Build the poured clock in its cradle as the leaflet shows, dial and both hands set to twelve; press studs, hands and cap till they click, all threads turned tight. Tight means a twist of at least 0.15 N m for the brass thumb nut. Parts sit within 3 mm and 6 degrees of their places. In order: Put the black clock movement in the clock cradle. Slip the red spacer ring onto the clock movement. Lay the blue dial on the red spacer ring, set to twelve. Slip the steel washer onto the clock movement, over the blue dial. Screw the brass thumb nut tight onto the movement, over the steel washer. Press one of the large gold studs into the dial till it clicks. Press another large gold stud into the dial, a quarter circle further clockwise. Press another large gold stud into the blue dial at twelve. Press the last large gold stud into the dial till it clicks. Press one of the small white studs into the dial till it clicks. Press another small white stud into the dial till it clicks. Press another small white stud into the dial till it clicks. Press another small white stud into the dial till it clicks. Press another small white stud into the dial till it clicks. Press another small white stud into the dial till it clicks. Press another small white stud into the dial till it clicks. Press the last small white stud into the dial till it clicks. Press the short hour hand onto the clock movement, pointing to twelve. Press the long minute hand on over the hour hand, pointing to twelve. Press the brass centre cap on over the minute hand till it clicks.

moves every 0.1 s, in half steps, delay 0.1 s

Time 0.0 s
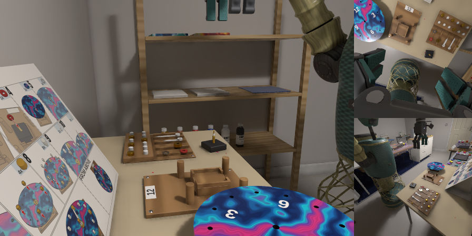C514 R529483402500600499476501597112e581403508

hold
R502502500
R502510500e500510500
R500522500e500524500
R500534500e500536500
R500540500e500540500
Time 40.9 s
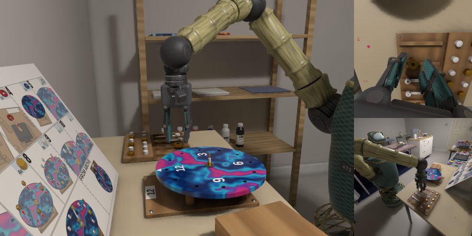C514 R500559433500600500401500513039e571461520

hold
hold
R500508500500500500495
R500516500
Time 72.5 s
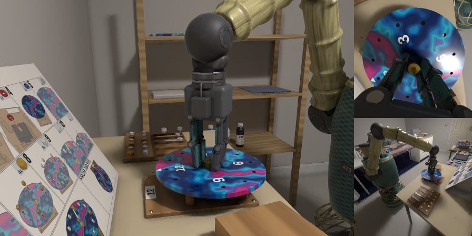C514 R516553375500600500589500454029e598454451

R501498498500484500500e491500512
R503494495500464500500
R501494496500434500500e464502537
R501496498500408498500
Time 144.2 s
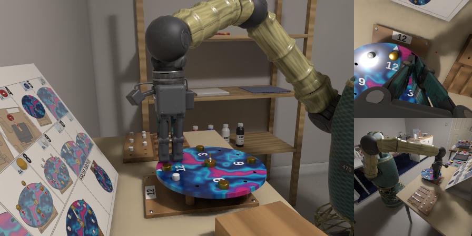C514 R496552383499600500485500599007e560471481

R502508500
R500500500
R500494500
R500490500
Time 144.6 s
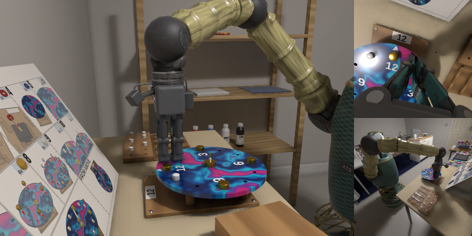C514 R496552383500600500485500599007e560471481

R500490500
hold
hold
R500504500
R500510500500500500510e493508504
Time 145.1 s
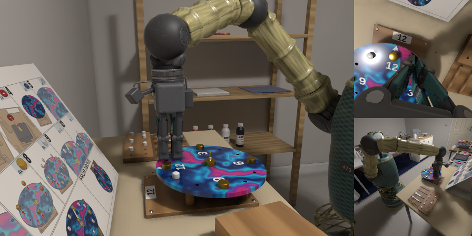C514 R496551383500600500485500599007e561470481

hold
hold
hold
R500498500
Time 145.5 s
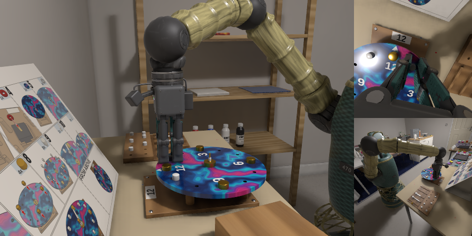C514 R496553383500600500485500599017e560471481

R500486502
R496472507
R478462530
R458464559500500500511
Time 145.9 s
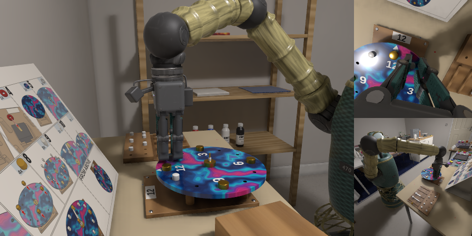C514 R495550383500600500485500599017e561471482

R445480581e486506553
R439496588e479514558
R435510591e478516556
R437518593e478518554
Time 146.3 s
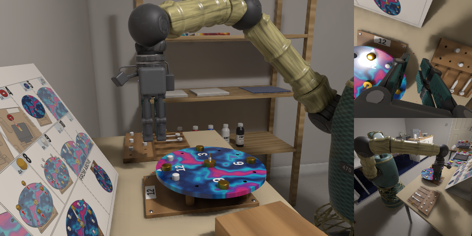C514 R484545399500600500485500599028e558471492

R440526588e479522550
R445534581e480524546
R456540566e480522536
R468540549
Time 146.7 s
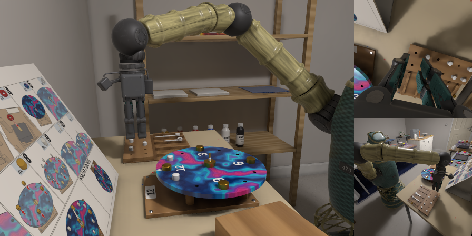C514 R471550418500600499485501599028e554476504

R483534524
R494524510
R499512502
hold
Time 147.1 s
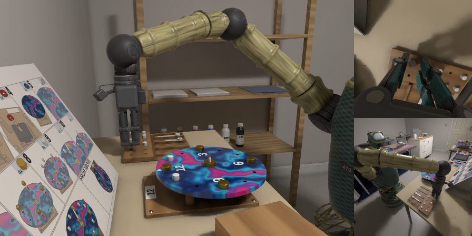C514 R467558425500600500485500599028e551479508

hold
hold
R501508498500500500489
R501516498
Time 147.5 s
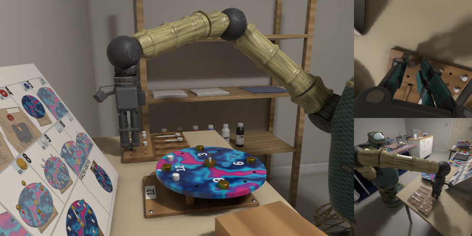C514 R466558425500600500485500599028e551479508

R500518498
R500514500
R502510500
hold
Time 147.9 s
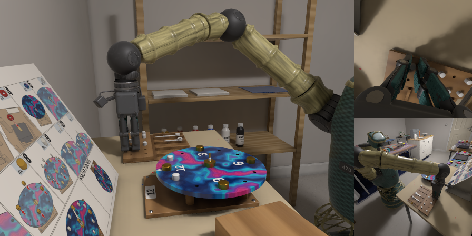C514 R466562425500600500485500599017e550480507

R500502500
R500500500500500500490
hold
hold
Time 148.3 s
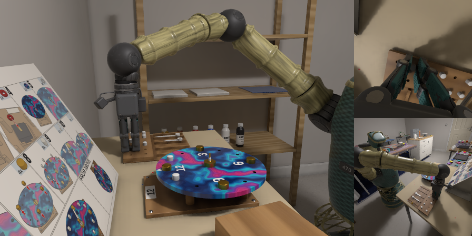C514 R466563425500600500485500599009e550480507

hold
R500498500
R502486500500500500497
R503472495
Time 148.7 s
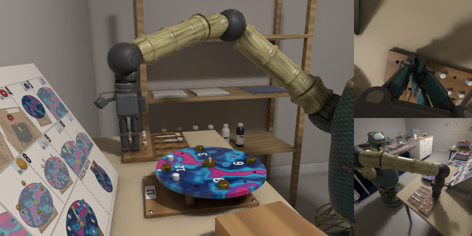C514 R466562425500600500485500599007e550480507

R514454474e509488486
R527446450e512484473
R541448431e517478457
R549458419e519478448
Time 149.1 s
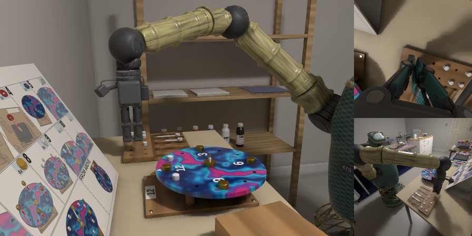C514 R471552417500600500485500599007e552477504

R551468412e517482443
R553474410e515486441
R553478410e515490441
R552482408e516492439
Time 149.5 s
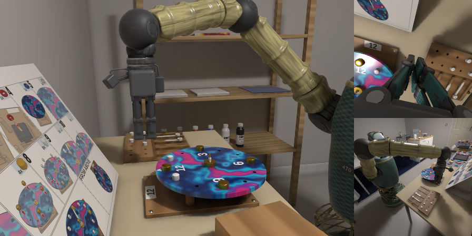C514 R482546399500600500485500599006e556473493

R554486407e516494437
R554490407e516496435
R554494407e517498434
R554498407e517502432
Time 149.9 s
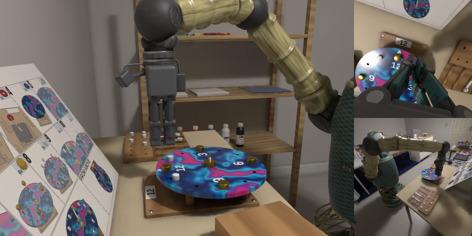C514 R493543379500600500485500599006e560472479

R553502412e516504435
R548508417e514508437
R539518431e510510448
R531522448e505512462
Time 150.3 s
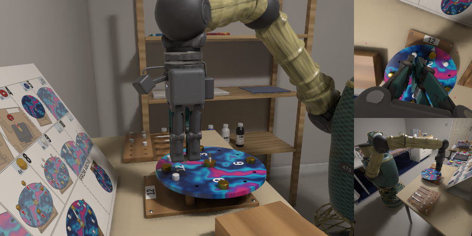C514 R504544360500600500485500599006e564472464

R517522469e501508477
R507518488e498504490
R503512497
hold
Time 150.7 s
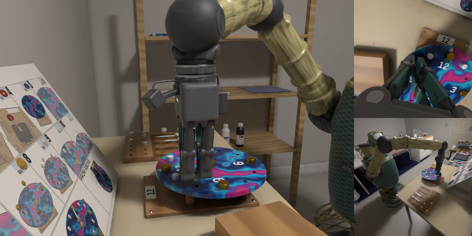C514 R508548354500600500485500599006e565474458

hold
hold
R500502500
R500506500
R500510500
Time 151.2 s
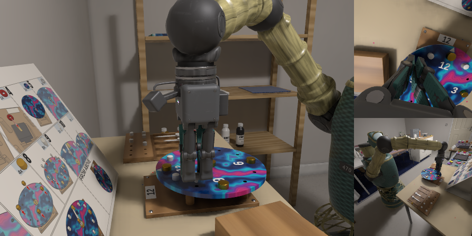C514 R508549354500600500485500599006e565474458

R502510500
R502508500
R500506500
hold
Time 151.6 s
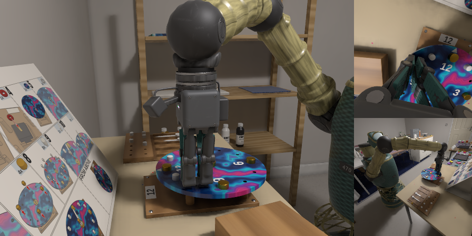C514 R508551354500600500485500599006e564475458

hold
hold
R503502503
R503506505
R503508503
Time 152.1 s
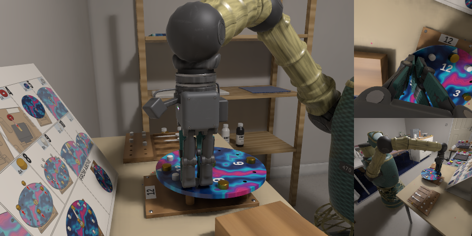C514 R508552354500600500485500599006e564475459

R501510504
R501514504
R500520502
hold
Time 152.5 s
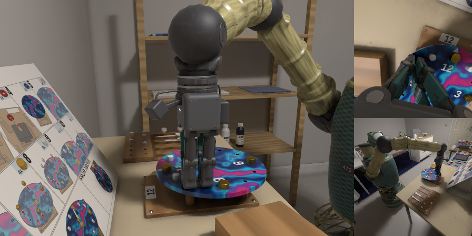C514 R508552354499600499485501599006e564474459

hold
R499510502
R498502500
R498496500
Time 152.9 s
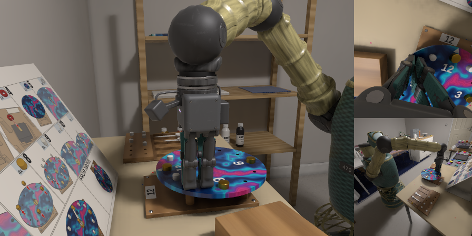C514 R508552354500600499485501599006e564474459

R498492500
R500490500
hold
hold
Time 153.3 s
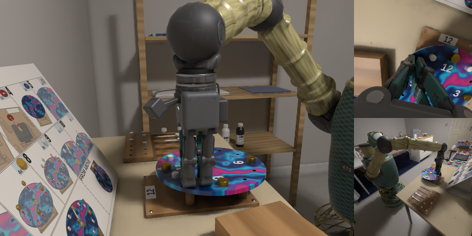C514 R508551354500600500485500599006e565474459

hold
R500506500
R500510500502500500511
R500508500
R500502500500500500500
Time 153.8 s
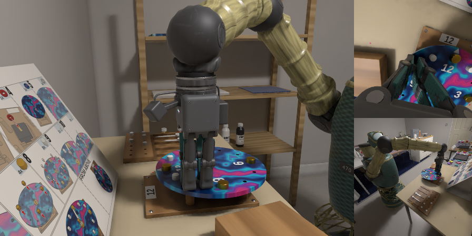C514 R508553354500600500485500599017e564475458

hold
R500500500
R500488500e497502505
R497474507
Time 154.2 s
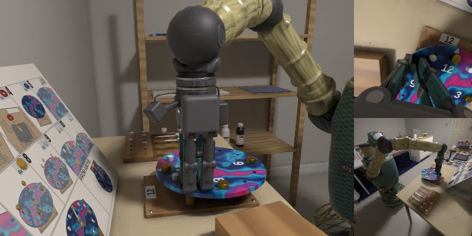C514 R508552354500600500485500599017e564475458

R487466534
R476466563500500500511
R465476586e490482570
R459486598e486486579
